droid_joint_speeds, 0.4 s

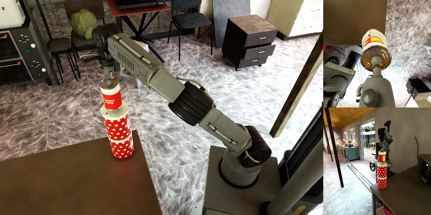R joints 152 -43 107 61 45 93 104, 613 -77 453, 15 -2 -99, 71 -69 12, 0. Torso joints 519. Base. Camera 252 550 998, 17 -69 -70, -97 -23 0

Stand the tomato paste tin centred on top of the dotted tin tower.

[-0.03, -0.01, -0.01, 0.07, 0.00, -0.05, -0.02, 1.00, 0.000, 0.000, 0.000, 0.000]
